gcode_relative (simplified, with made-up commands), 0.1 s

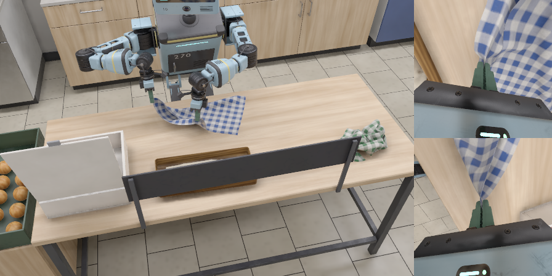R 419 -258 127, 22 1 -98, 98 -2 22, 2. L 571 -54 94, 10 -9 -99, -90 41 -12, 2. Base. Camera 1964 -249 1386, -69 12 -71, 20 98 -3

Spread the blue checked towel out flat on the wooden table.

T1 G91 G1 X5.7 Y1.7 Z12.8 A-0.2 B-0.4 C0.0 S0.0
T2 G91 G1 X-6.5 Y10.0 Z13.6 A0.9 B-1.4 C1.1 S0.0
